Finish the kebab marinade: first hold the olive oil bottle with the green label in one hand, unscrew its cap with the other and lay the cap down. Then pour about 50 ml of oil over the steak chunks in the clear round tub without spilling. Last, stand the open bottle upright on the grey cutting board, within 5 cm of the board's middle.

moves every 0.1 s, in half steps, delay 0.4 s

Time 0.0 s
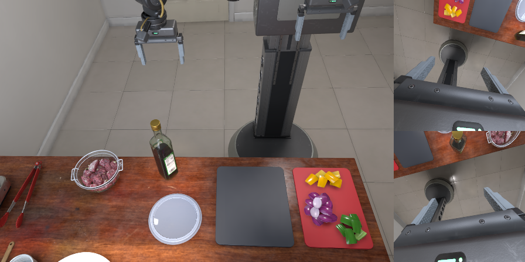C549 R468637441500600500400500506110e461547502 L582620434500600500400500506110e643532458

hold
R499504498497498500500
R495512496493496497500
R489524491487492495500
R482536488480488492500
R480546485473486490500
R476552483469484487500
R476552483468482489500
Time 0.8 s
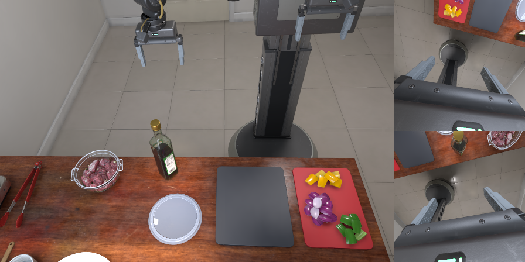C549 R468638441501600497400501504110e459548502 L582620434500600500400500506110e643532458

R476552480466482490500
R479552481466482490500
R479552481469482490500e465596551
R479550481469482490500e481568543
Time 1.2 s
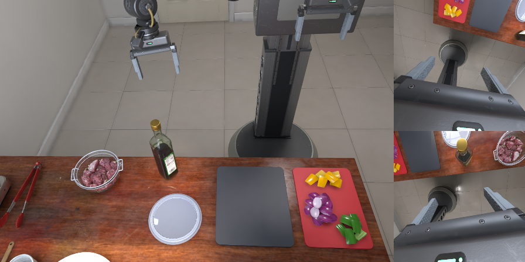C549 R463648438510597479401509493110e449561511 L582620434500600500400500506110e643532458

R477550482469482490500
R478550483468482489500
R477550484469482487500
R477550484469482487500
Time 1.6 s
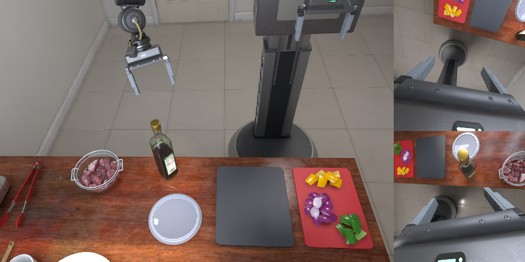C549 R458660433523588458404514476110e438585523 L582620434500600500400500506110e643532458

R477552484468484489500
R477550484468484489500
R478548486468482489500
R476548487468482489500
